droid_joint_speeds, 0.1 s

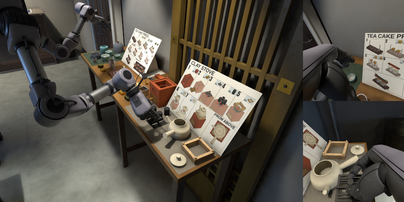R joints -18 49 112 2 -90 150, 387 -593 102, 56 -18 -81, -47 -87 -13, 1, tips 14 34 124, 21 57 125, 5 44 63, -12 42 56, -28 39 52. L joints 39 -13 100 -22 -90 35, 645 209 295, 30 -24 -92, -82 -56 -12, 96, tips 15 12 123, 26 -105 124, 5 -106 125, -16 -106 122, -40 -102 103. Torso joints 778. Base. Camera -120 -1111 646, 57 62 -54, 73 -68 0

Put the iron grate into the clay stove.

[0.74, -0.83, 0.03, -0.87, -0.47, -0.84, 1.00, 0.000, 0.000, 0.000, 0.000, 0.000, 0.000, 0.000, 0.000, 0.000, 0.000, 0.000, 0.000, -0.003, 0.013, -0.012, -0.01, -0.01, 0.00, -0.01, 0.01, 0.00, 0.00, 0.000, 0.000, 0.000, 0.000, 0.000, 0.000, 0.000, 0.000, 0.000, 0.000, 0.000, 0.000, 0.000, 0.000, 0.000, 0.001, 0.000, 0.000, 0.00]
